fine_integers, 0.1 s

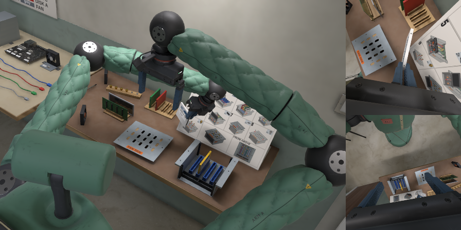R 426 0 484, 0 0 -100, 0 100 0, 110. L 815 67 145, 2 42 -91, 81 -54 -23, 6. Base. Camera -243 -410 1034, 70 37 -61, 55 -82 13
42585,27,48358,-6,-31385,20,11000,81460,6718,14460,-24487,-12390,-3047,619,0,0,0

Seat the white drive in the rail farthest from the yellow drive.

42513,-4,48389,-4,-31391,27,11000,80599,4007,14834,-22564,-15625,-2596,0,0,2,0
